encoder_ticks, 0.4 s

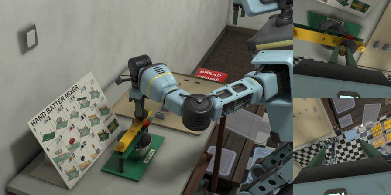R joints 11 126 26 117 126 -83 37, 382 -347 346, 0 0 -100, 0 -100 0, 110. L joints 97 67 -67 95 -95 99 35, 491 443 188, 1 0 -100, 15 -99 0, 21. Torso joints 441. Base. Camera -191 1535 1067, 43 -73 -53, -86 -52 1
2171,3486,2341,3379,3486,1106,2468,110,3157,2814,1290,3126,964,3178,2442,21,441,0,0,2048

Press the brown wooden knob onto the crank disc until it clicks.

2171,3486,2342,3379,3486,1106,2468,110,3157,2811,1290,3125,966,3180,2439,32,441,0,0,2048
